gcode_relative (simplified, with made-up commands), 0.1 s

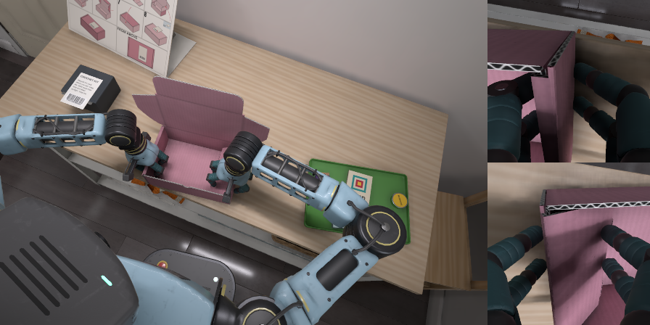R 389 -109 55, -1 14 -99, 2 99 14, 50, tips 18 -29 131, 19 37 131, -19 42 131, -19 -31 131. L 393 117 20, -1 -14 -99, 2 99 -14, 5, tips 19 10 130, 19 -11 130, -19 -11 130, -19 11 130. Base. Camera 123 -167 862, 38 3 -92, 22 -97 6

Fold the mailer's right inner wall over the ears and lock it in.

T1 G91 G1 X0.0 Y-1.7 Z-2.9 A0.0 B0.0 C0.0 S48.4
T1 M100 (thumb) 0.0 1.4 0.0
T1 M100 (ring) 0.0 1.3 0.0
T2 G91 G1 X0.0 Y0.0 Z0.0 A0.0 B0.0 C0.0 S0.0
